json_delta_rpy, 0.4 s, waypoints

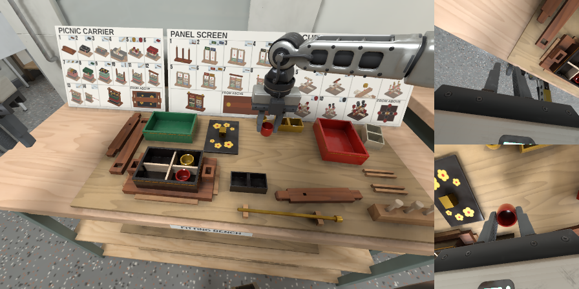R 492 -228 100, 0 0 -100, -27 -96 0, 35. L 439 330 193, -1 0 -100, 0 -100 0, 24. Base. Head -10 46. Camera 119 -14 447, 68 -12 -72, -17 -98 0

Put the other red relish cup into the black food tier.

{"right": {"position": {"x": -15.3, "y": 165.9, "z": 4.7}, "rotation": {"roll": 0.0, "pitch": 0.0, "yaw": 0.5}, "grip": 0.30}, "left": {"position": {"x": 0.3, "y": 0.1, "z": 0.6}, "rotation": {"roll": -0.1, "pitch": 0.0, "yaw": 0.0}}, "head": {"pan": -0.1, "tilt": 0.0}}
